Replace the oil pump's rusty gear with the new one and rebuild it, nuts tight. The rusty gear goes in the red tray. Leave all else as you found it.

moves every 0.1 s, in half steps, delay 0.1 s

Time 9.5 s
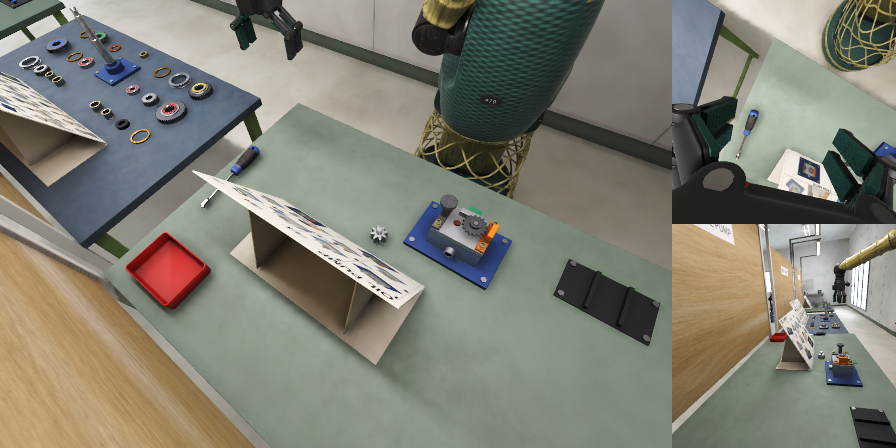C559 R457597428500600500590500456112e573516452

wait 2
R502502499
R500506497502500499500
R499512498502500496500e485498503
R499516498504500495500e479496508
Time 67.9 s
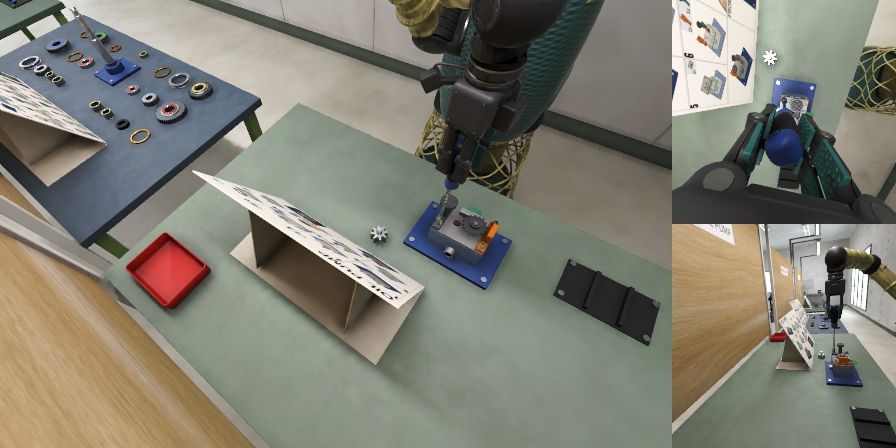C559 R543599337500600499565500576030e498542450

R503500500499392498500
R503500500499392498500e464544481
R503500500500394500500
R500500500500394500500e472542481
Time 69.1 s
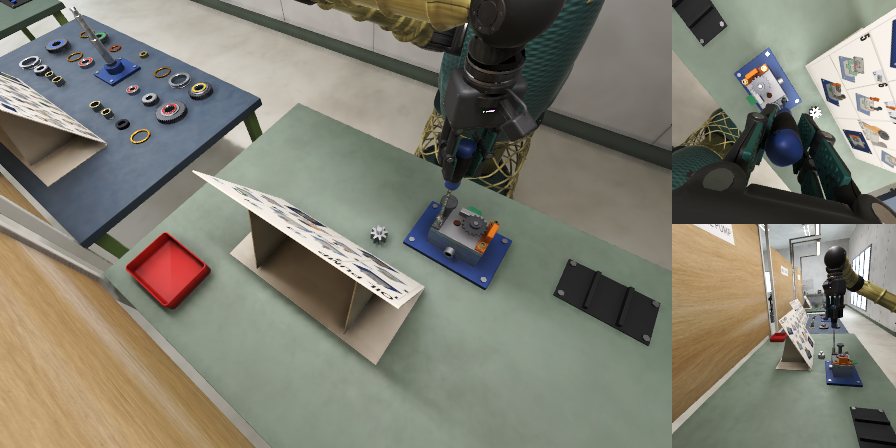C559 R543599338501600500401501486030e481567438

R502500499500478500500
hold
hold
hold
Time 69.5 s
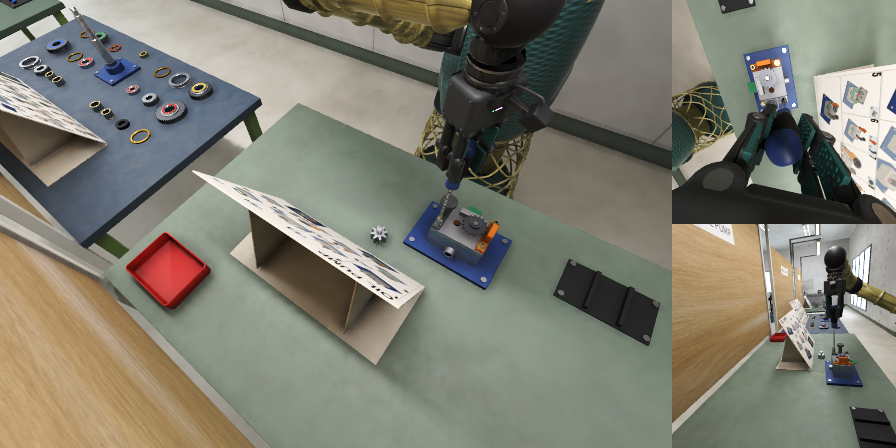C559 R543599337501600500409501459030e481569437

hold
R500500500498500501511
hold
hold
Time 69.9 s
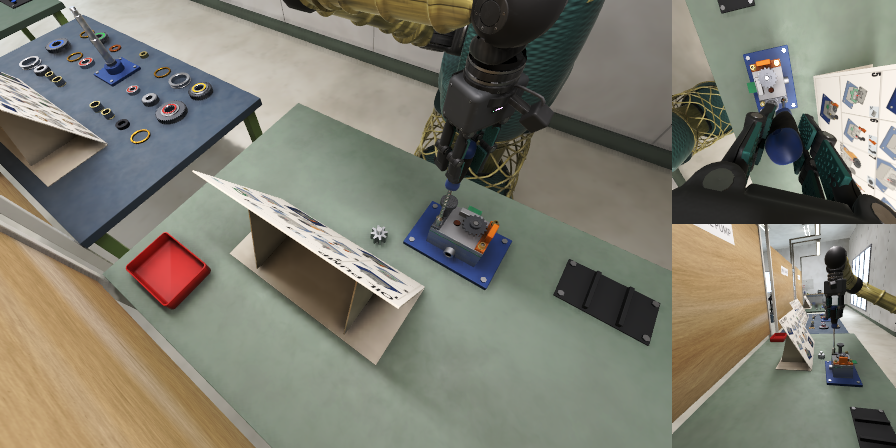C559 R543599338501600499409500459040e481569437

hold
R502500499
R503500498e503504493
R503500498501524502500e505498497
R502500499501566502500
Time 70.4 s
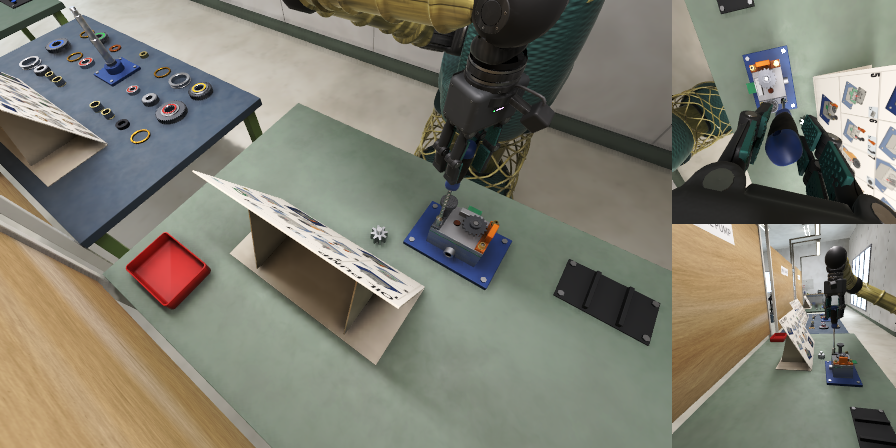C559 R543599337500600499408500461042e481570437

R501498502500594500500e512468513
R501498502499604498500
R500500500499606498500e514466517
R500500500500606500500
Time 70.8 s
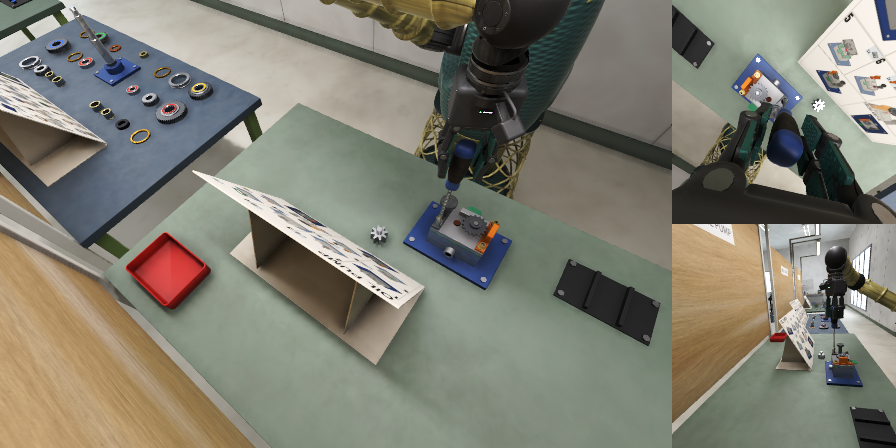C559 R543599337500600499404500530042e483564439

R503498500500606500500e520464518
R501498502500608500500
R500500500500610500500e524462517
R500498500500610500500
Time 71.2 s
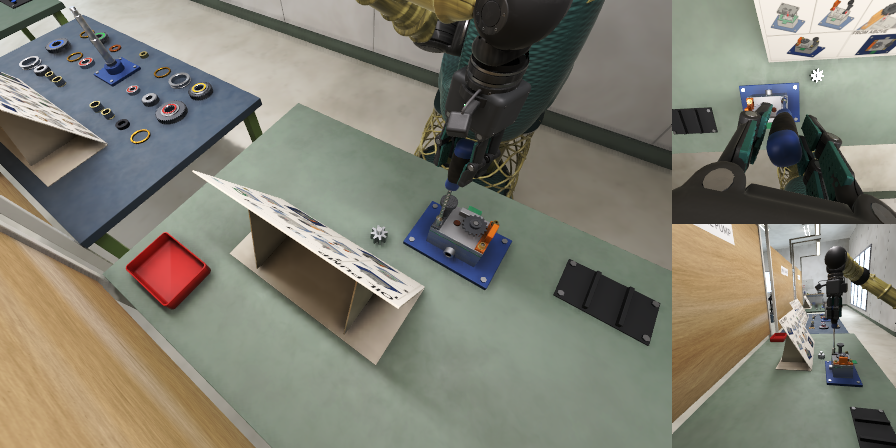C559 R543599337500600500456500590042e488556443

R502500499500610500500e527460517
R503500500500612500500
R501500502500612500500e533458518
R500498500498610501500
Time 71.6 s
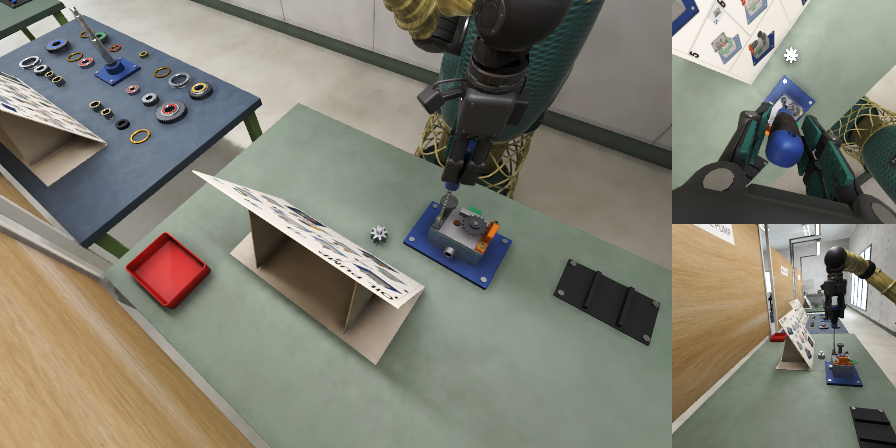C559 R543599337500600500537500593042e494547447

R500498500498610501500e540458518
R502500499500612500500
R500500500500612500500
R500498500500610500500e553458516
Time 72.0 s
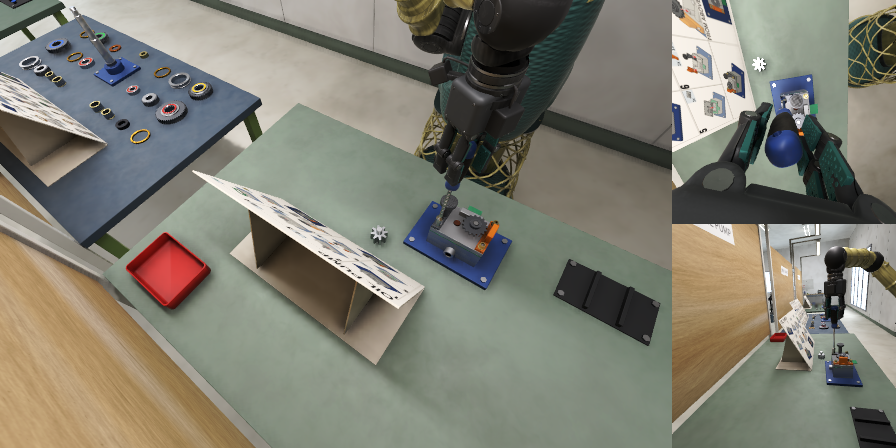C559 R543599337500600500594500534042e503537450

R501498502500610500500
R500500500500610500500e558462512
R502500499498610501500
R500500500498610501500e571462510
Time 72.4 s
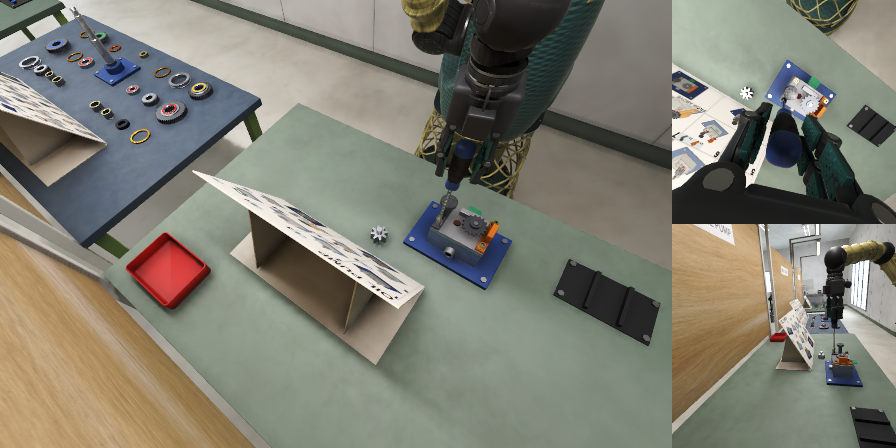C559 R543599337500600500588500453042e515528454

R501498502500610500500
R500500500500610500500e577468504
R502500499500610500500
R500500500500610500500e585476498
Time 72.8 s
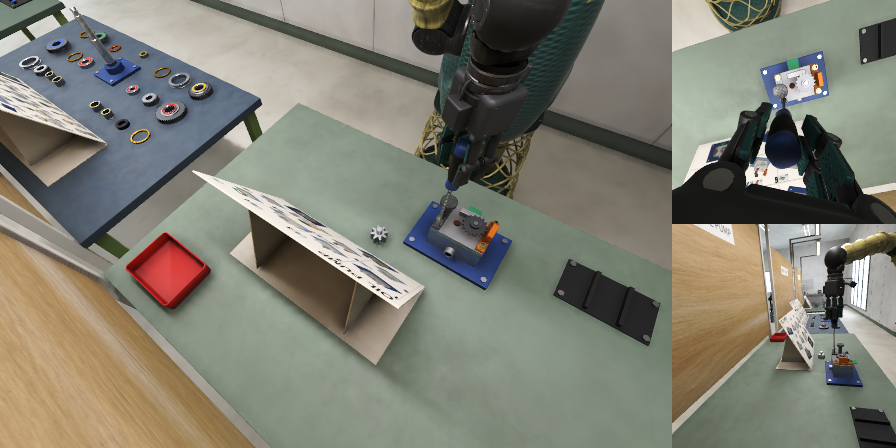C559 R543599337500600500525500403042e532521455

R501500502500610500500
R500500500500612500500e591484494
R500498500501612502500
R500500500501610502500e591494486
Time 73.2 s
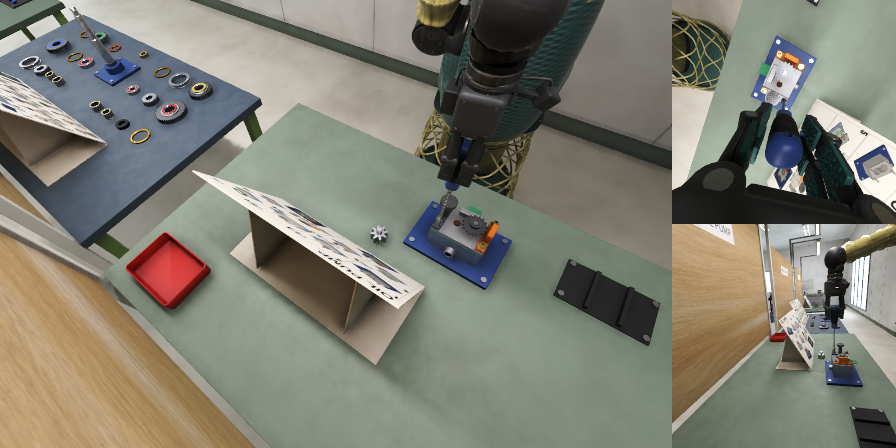C559 R543599337501600500444500417042e551516455

R503500500501596502500
R500500500500554500500
R500500500498518501500
hold
